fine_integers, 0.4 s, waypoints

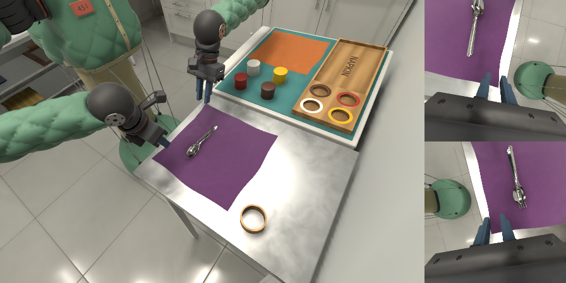R 663 -189 57, -3 30 -95, 100 8 0, 22. L 638 15 61, 2 -33 -94, -100 -9 0, 22. Camera 1054 -335 532, -46 39 -80, 74 66 -10
66343,-18901,5725,-19617,-21303,-3019,2207,63850,1547,6052,21267,-19509,3625,2150

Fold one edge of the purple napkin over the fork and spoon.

65645,-20030,5389,-19422,-21041,-3303,2207,63834,795,5407,21293,-19412,3711,2150
